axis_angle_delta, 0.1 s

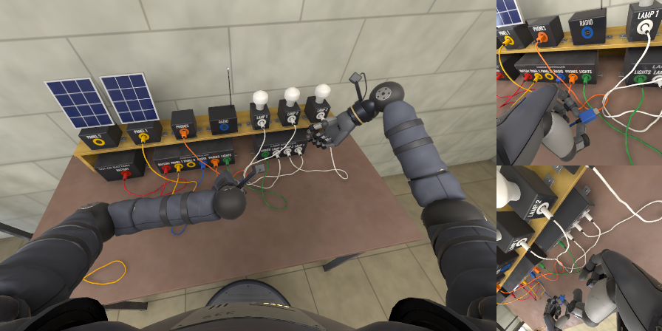R 565 -181 231, -17 95 -26, 28 -20 -94, 7, tips 18 31 106, 18 63 108, 6 44 74, -10 41 66, -21 39 59. L 458 33 98, 27 -33 -90, -77 -64 0, 4, tips 18 -33 107, 18 -59 108, 7 -45 62, -10 -43 56, -22 -42 50. Base. Head 0 53. Camera 125 0 656, 61 0 -80, 0 -100 0

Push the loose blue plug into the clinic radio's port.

right gripper: 0.7; thumb: 0.0 0.0 0.0; index: 0.0 0.0 0.1; middle: 0.0 0.0 0.0; ring: 0.0 0.0 0.0; little: 0.1 0.0 0.0
left position: 2.5 0.8 0.7; rotation: 0.05 0.00 1.00 9.5; gripper: 0.0; thumb: 0.0 -1.0 -0.6; index: 0.2 1.1 -0.6; middle: 0.0 0.0 0.0; ring: 0.0 0.0 0.0; little: 0.0 0.0 0.0
base: 0.0 0.0 0.0
